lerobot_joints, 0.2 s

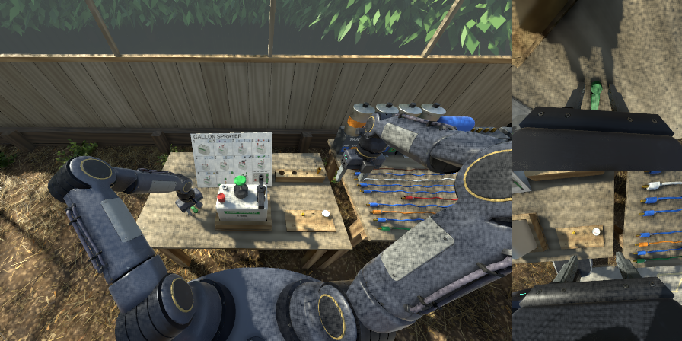R joints -6 16 -20 92 -15 68 -9, 444 -347 309, 0 0 -100, 0 -100 0, 72. L joints 30 53 17 97 -58 39 -105, 469 307 17, 0 1 -100, -72 69 0, 44. Torso joints 508. Base. Head 0 49. Camera 51 0 799, 66 0 -75, 0 -100 0
{"right_j1.pos": -5.6, "right_j2.pos": 16.2, "right_j3.pos": -20.0, "right_j4.pos": 92.0, "right_j5.pos": -15.1, "right_j6.pos": 68.4, "right_j7.pos": -8.6, "right_grip.pos": 65, "left_j1.pos": 30.2, "left_j2.pos": 53.0, "left_j3.pos": 17.1, "left_j4.pos": 97.0, "left_j5.pos": -58.5, "left_j6.pos": 39.1, "left_j7.pos": -105.2, "left_grip.pos": 40, "t1.pos": 507.8, "forward.pos": 0.0, "left.pos": 0.0, "turn_left.pos": 0.0, "pan.pos": 0.0, "tilt.pos": 48.8}

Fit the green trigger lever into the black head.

{"right_j1.pos": -5.6, "right_j2.pos": 16.2, "right_j3.pos": -20.0, "right_j4.pos": 92.1, "right_j5.pos": -15.1, "right_j6.pos": 68.4, "right_j7.pos": -8.6, "right_grip.pos": 65, "left_j1.pos": 30.1, "left_j2.pos": 53.3, "left_j3.pos": 16.9, "left_j4.pos": 96.9, "left_j5.pos": -58.7, "left_j6.pos": 38.9, "left_j7.pos": -104.9, "left_grip.pos": 40, "t1.pos": 507.8, "forward.pos": 0.0, "left.pos": 0.2, "turn_left.pos": 0.0, "pan.pos": 0.0, "tilt.pos": 48.8}
